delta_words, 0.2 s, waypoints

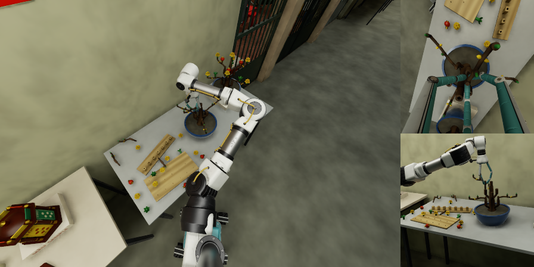R -33 757 667, 7 100 5, -62 1 79, 9, tips 0 -9 199, 9 5 199, -13 8 198. Base. Head -83 58. Camera 1055, 0 85 53, 100 0 0

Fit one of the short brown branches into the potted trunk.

R down 7 near 1 tipaway 0 close 9t500508497i488493495m511494496 B500500500 E500500
